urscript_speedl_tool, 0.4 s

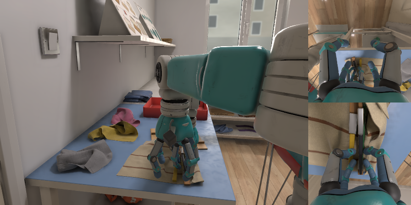R 92 345 601, -1 100 5, 69 4 -73, 29, tips 0 -21 123, 21 0 123, 0 21 123, -21 0 123. L 44 259 434, 0 100 0, -82 0 -57, 69, tips 0 42 123, 41 0 123, 0 -41 123, -41 0 123. Base. Camera 371, 0 24 97, 100 0 0

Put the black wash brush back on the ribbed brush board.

speedl(in_tool([-0.002, 0.000, 0.003, 0.00, 0.00, 0.00]), a=5) # right
rq_move(216) # right
set_thumb([0.000, 0.011, 0.001]) # right
set_index([-0.011, 0.000, 0.000]) # right
set_middle([0.000, -0.015, 0.000]) # right
set_ring([0.009, 0.000, 0.003]) # right
speedl(in_tool([0.000, 0.000, 0.000, 0.00, 0.00, 0.00]), a=5) # left
rq_move(113) # left
set_thumb([0.000, 0.000, 0.000]) # left
set_index([0.000, 0.000, 0.000]) # left
set_middle([0.000, 0.000, 0.000]) # left
set_ring([0.000, 0.000, 0.000]) # left
set_base([0.000, 0.000, 0.000])
